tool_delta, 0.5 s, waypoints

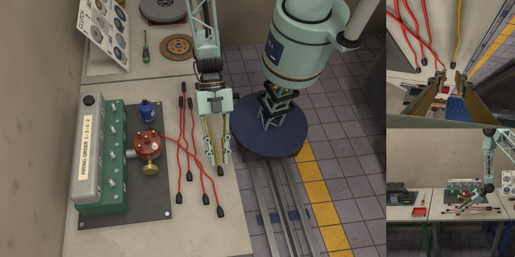R 91 918 475, 11 70 -71, 99 0 15, 32. Base. Camera 991, 0 84 54, 100 0 0

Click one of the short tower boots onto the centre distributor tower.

R518506541500500500500 B500500500
